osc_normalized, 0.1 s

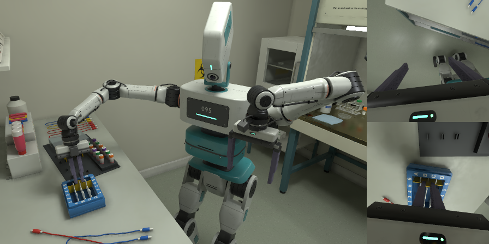R 530 -409 70, 10 20 -97, -90 43 0, 16. L 342 278 280, 0 0 -100, 0 -100 0, 128. Base. Camera 1074 496 781, -76 -50 -41, -56 83 2

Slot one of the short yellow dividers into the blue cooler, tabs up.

[0.000, 0.000, 0.000, 0.000, 0.000, 0.000, 0.52, 0.000, 0.000, 0.000, 0.000, 0.000, 0.000, -1.00, 0.000, 0.000, 0.000]
